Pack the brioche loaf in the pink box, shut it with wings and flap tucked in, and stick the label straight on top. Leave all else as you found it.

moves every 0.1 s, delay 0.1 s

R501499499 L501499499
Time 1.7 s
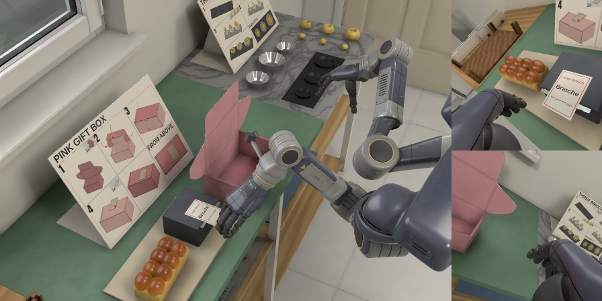C542 R582749581490599499422493562096t515488623i521606624m504606625r487607622l472604602e593732502 L511773491499599514583493555096t515512623i521394624m504394625r487393622l472396602e587777506

R501497500 L501497499
R501492500e500492501 L501491500e500492500
R501485500e500484500 L501484500e501485499
R501478499e500479500 L501478499e500479500
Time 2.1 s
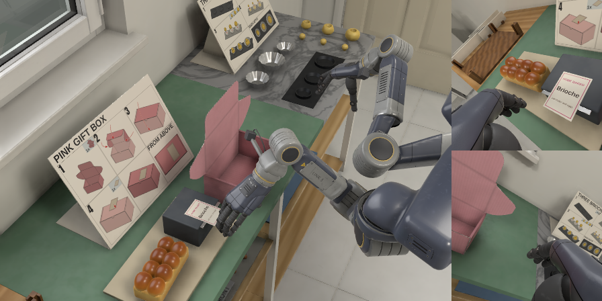C542 R582745581490599498422493562096t515488623i521606624m504606625r487607622l472604602e593728502 L511769491499599514583493555096t515512623i521394624m504394625r487393622l472396602e587773506

R501473499e500477502 L501474499e498476502
R501474499e500477502 L501474500e498476502
R501477500e500479501 L501477500e499478501
R501480500e500481501 L501480500e500480500
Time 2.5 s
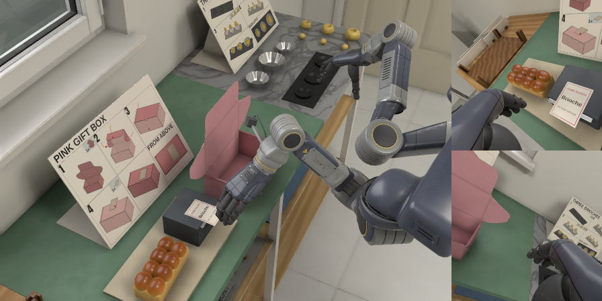C542 R582734581490599498422493562096t515488623i521606624m504606625r487607622l472604602e593718502 L511758491499599514583493555096t515512623i521394624m504394625r487393622l472396602e586762507

R501480499e500481501 L501480499e500480500
R501480499e500481501 L501480499e500480500
R501480499e500480501 L501480499e500480500
R501481499e500481501 L501480500e500481499
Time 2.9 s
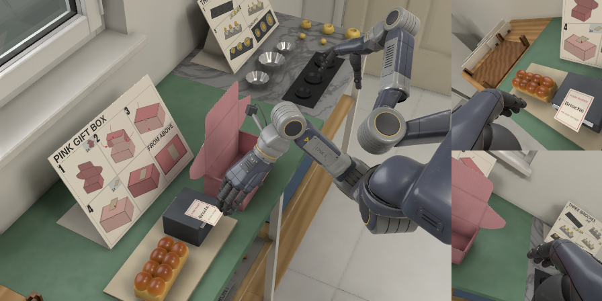C542 R582725581490599498422493562096t515488623i521606624m504606625r487607622l472604602e593709502 L511750491499599514583493555096t515512623i521394624m504394625r487393622l472396602e586754507

R501484499e500482499 L501484500e502484497
R501491500e500489499 L501491500e503490497
hold
hold
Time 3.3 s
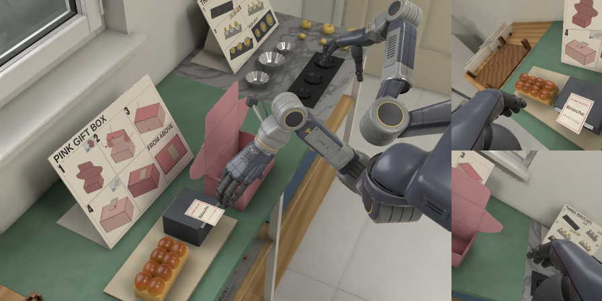C542 R582721581490599499422493562096t515488623i521606624m504606625r487607622l472604602e593704502 L511746491499599514583493555096t515512623i521394624m504394625r487393622l472396602e587749506

L500499499
hold
Rt500501500i500499500m500499500r500499500 L501499499
R497504500502497504500t500509501i500491501m500491500r500491500l500493504 L496502495499504503500e504501499
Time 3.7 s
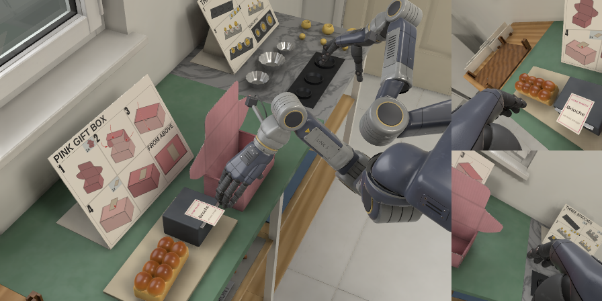C542 R582721581490599498422493562096t515488623i521605624m504606625r487606622l472604602e593704502 L511746491499599514583493555096t515512623i521394624m504394625r487393622l472396602e587749506

R490513502505493509500t500512501i500487501m500488500r500488500l500491505 L488507489498510507500e507505496
R483522504507489515500t500515501i500487501m500488500r500488500l501491504 L479513482497516510500e502516488
R477529506509486519500t500513500i500488500m500488500r500488500l501490504 L472517476496520513500e493529475
R475532507511484522500t500512500i500489500m500488500r500488500l500492502 L469519472496523515500e488538464
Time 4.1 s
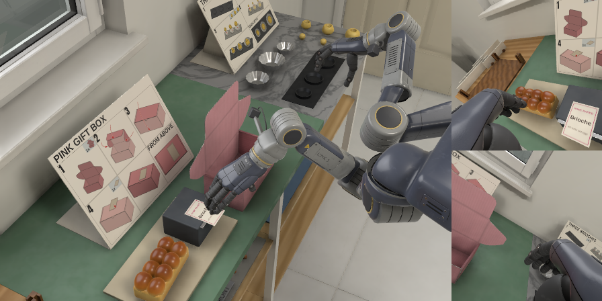C542 R574730583469595505417471547070t515505625i521588626m504591625r488591622l473593608e593709501 L502751484488599511593507536096t515512623i521394624m504394625r487393622l472396602e587756501

R475533507512484523500t500513500i500490500m500488500r500488500l500486501 L468520471496524516500
R474534508512484523500t500512500i500489500m500488500r500488500l500488500 L468519471496524517500
R474534509511484522500t500500499i500499500m500499500r500494500l500494500 L468518471496523517500
R478530508510486520500t500504499i500496499m500498499r500494500l500496500e504524525 L469519471496523516500
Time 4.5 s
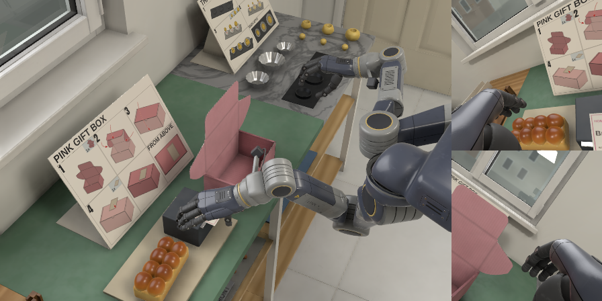C542 R559746588435576508426435516047t515516624i521578626m504579625r488576622l473578609e594721509 L485761471467594512594534495096t515512623i521394624m504394625r487393622l472396602e582770482

R484522506508490516500t500502500i500496500m500495500l500497500e504516522 L469520470496524516500
R491512503504494510500i500495500m500495500 L473517473497520514500
R497504500t500503500m500496500l500499500 L479513479498515511500
Rt500506500i500497500m500499500 L488508487499510507500
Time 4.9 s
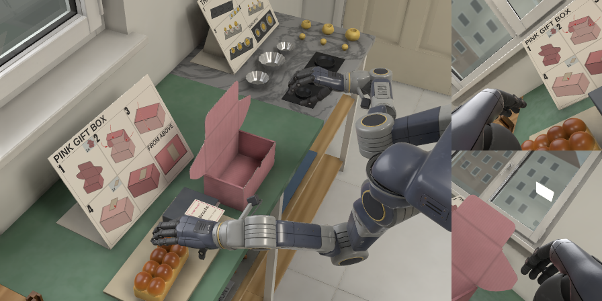C542 R555750589426567507433426507038t515520624i521573625m504574625r488573622l472575609e595726515 L474767462456588518583548470096t515512623i521394624m504394625r487393622l472396602e575775470

R501500500500500500500t500501500i500499500m500499500 L496503494499504504500
Rt500504500i500497500m500498500
Rt500498500i500501500m500499500
hold
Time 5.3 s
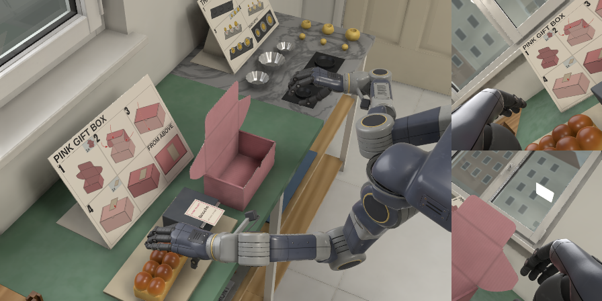C542 R555751589426567507433426507036t515521624i521572625m504572625r488573622l472575609e595726515 L473768460454587519580550467096t515512623i521394624m504394625r487393622l472396602e575776468

hold
hold
R502498499 L502498500
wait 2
R502499500
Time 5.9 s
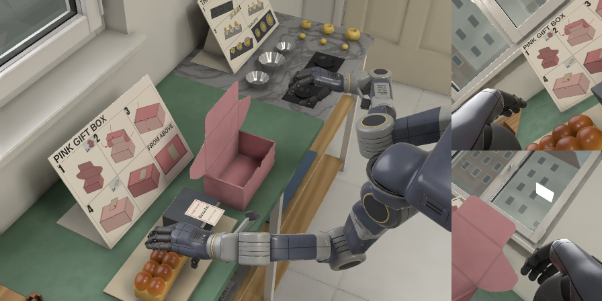C542 R555750589426567507433426507036t515521624i521572625m504572625r488573622l472575609e595726515 L473768460454587519580550467096t515512623i521394624m504394625r487393622l472396602e575776468

Le500502496
Le503505487
Le505506481
L502499499e505506480
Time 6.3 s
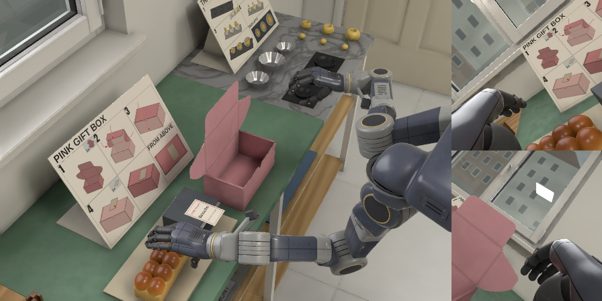C542 R555750589426567507433426507036t515521624i521572625m504572625r488573622l472575609e595726515 L473767460454587519580550467096t515512623i521394624m504394625r487393622l472396602e576777463

Le504505482
Le503504484
Le503503486
hold
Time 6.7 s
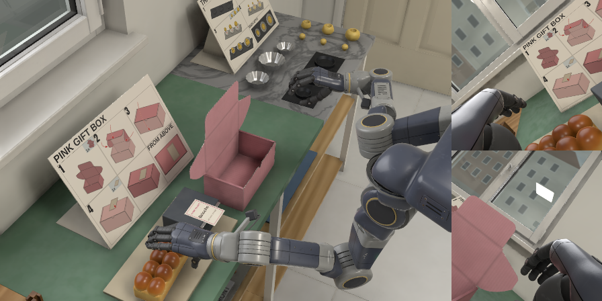C542 R555750589426567507433426507036t515521624i521572625m504572625r488573622l472575609e595726515 L473768460454587519580550467096t515512623i521394624m504394625r487393622l472396602e578779456

hold
hold
hold
Re505516498
Re512534495
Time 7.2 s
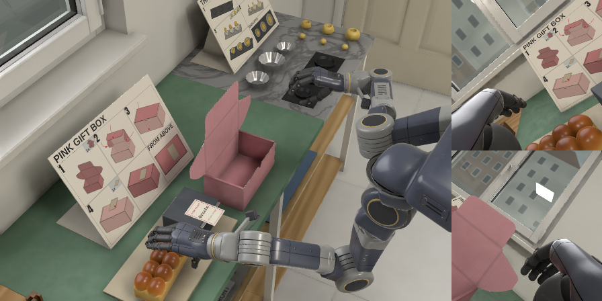C542 R556750589426567507433426507036t515521624i521572625m504572625r488573622l472575609e596728514 L473768460454587519580550467096t515512623i521394624m504394625r487393622l472396602e578779456

R502500500e516540496
Re519539498
Re521538500
R501499500e523536502
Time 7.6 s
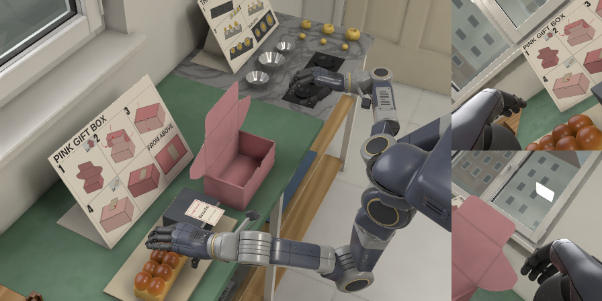C542 R556750589426567506433426506036t515521624i521572625m504572625r488573622l472575609e604746513 L473768460454587519580550467096t515512623i521394624m504394625r487393622l472396602e578779456

Re525534504
Re526531506
Re527529508
Re528526509
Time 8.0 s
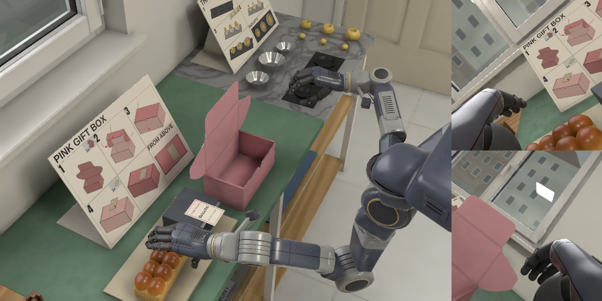C542 R556750589426567506433426506036t515521624i521572625m504572625r488573622l472575609e615759516 L473768460454587519580550467096t515512623i521394624m504394625r487393622l472396602e578779456

Re528523510
Re528520511
Re527518512
Re526515512
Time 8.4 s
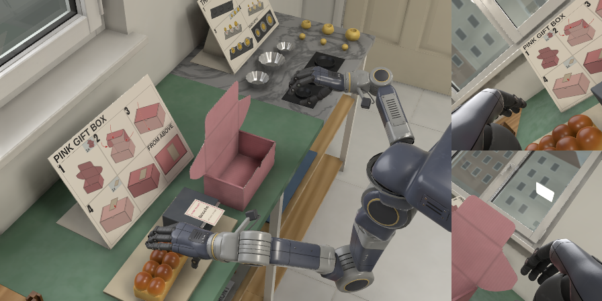C542 R556750589426567506433426506036t515521624i521572625m504572625r488573622l472575609e627769521 L473768460454587519580550467096t515512623i521394624m504394625r487393622l472396602e578779456

Re525512512
Re524510512
Re522508512
Re521507512
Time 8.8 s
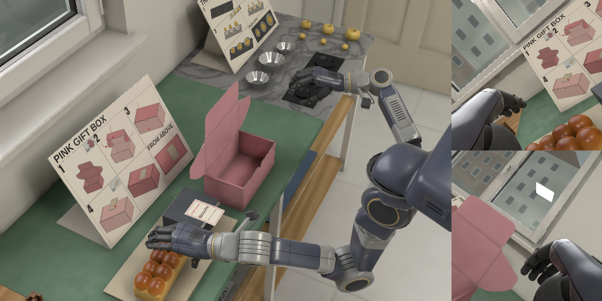C542 R556750589426567506433426507036t515521624i521572625m504572625r488573622l472575609e638773526 L473767460454587519580550467096t515512623i521394624m504394625r487393622l472396602e578779456

R501499500501500501500e519505512
Re512503508
hold
hold
